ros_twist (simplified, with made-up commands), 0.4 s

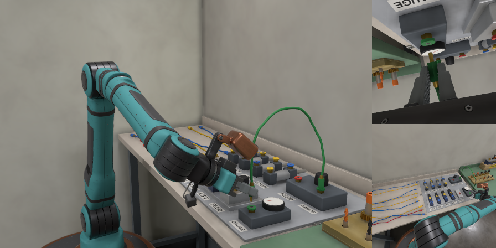R 586 -505 101, 80 35 -49, -40 92 0, 13. Camera 444 -1340 453, -2 98 -21, 100 1 -2

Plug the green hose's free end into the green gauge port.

twist: {linear: {x: -0.001, y: 0.000, z: -0.001}, angular: {x: 0.00, y: 0.00, z: 0.00}}
gripper: {position: 0.000}
